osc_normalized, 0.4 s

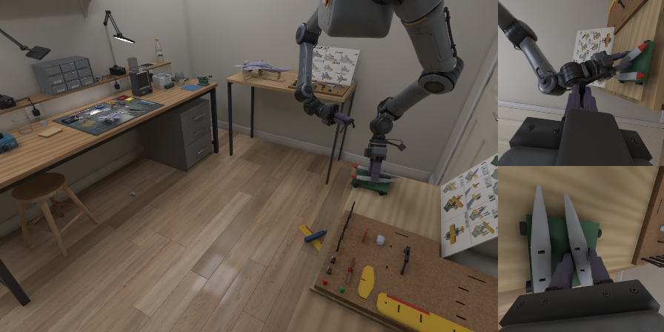R 193 -69 875, -5 -45 -89, -10 -88 46, 33. L 96 117 1035, 65 -76 0, 0 0 -100, 9. Base. Camera -252 -1047 1534, -6 84 -55, 100 8 1

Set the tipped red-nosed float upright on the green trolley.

[0.000, 0.000, 0.000, 0.000, 0.000, 0.000, 1.00, 0.000, 0.000, 0.000, 0.000, 0.000, 0.000, 1.00, 0.000, 0.000, 0.000]
